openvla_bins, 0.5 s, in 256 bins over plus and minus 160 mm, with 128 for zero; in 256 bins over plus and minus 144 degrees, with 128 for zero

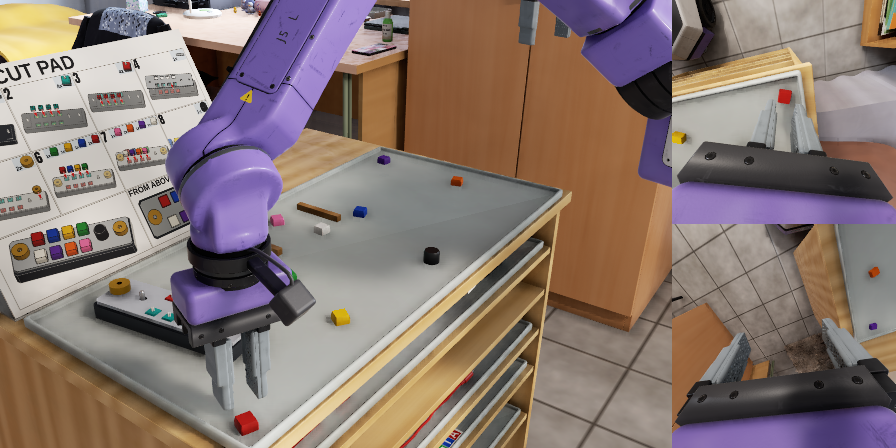R 372 -338 1260, 1 90 43, -77 28 -57, 94. L -89 150 658, 0 90 43, -87 22 -45, 22. Base. Camera 469, -1 -90 -43

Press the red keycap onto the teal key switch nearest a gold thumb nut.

128 128 128 128 128 128 255 130 125 130 128 140 134 61 128 128 128
